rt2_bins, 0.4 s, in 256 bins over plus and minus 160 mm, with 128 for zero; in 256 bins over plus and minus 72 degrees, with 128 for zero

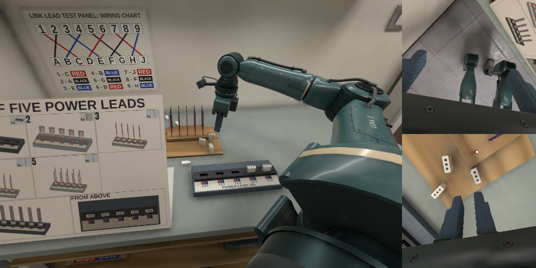R 427 -449 82, 10 6 -99, 54 -84 0, 16. L 460 233 269, 0 0 -100, 0 -100 0, 110. Base. Head -43 35. Camera 94 -60 408, 60 -55 -58, -68 -73 0

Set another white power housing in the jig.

0 143 124 117 129 126 141 218 128 128 128 128 128 128 0 128 128 128 128 128
